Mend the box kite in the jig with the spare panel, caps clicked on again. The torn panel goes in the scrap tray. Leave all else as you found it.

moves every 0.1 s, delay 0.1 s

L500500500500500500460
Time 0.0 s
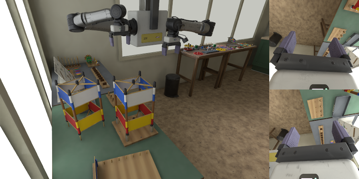C529 R477554487500600500410500457094e403525518 L559572498500600500410500457094e629538539

L499500497499502500460
L498500491498504500460
L496500481497508500500
L495500471495512499500
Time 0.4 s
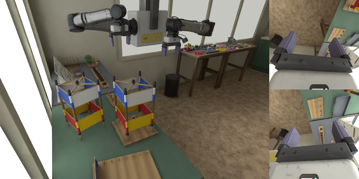C529 R477554487500600500410500457094e403525518 L559572496500600498408499461090e628538539

L493500464493515499460
L492500460492517500460
L491501459492518500465
L492501458492519499500
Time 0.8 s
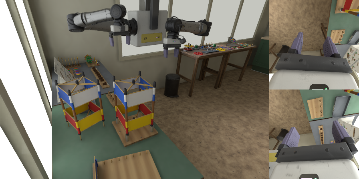C529 R477554487500600500410500457094e403525518 L555572480499599489402497483054e621537535

L491500458492519499500
L491500458492518499500
L491500460492517500500
L492500462492517500500
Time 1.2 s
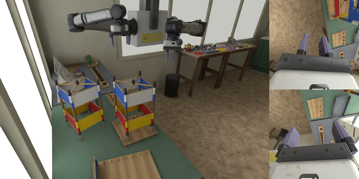C529 R477554487500600500410500457094e403525518 L552573464496598480400498507032e610537532

L494500469493514500500
L495500479495509499500
L497500488497505500500
L499500495499502500500
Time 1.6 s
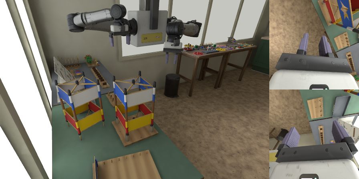C529 R477554487500600500410500457094e403525518 L549573452492596473404500527032e601537530

hold
hold
hold
L503500501 B500498500
L506500503e509496502 B500494500
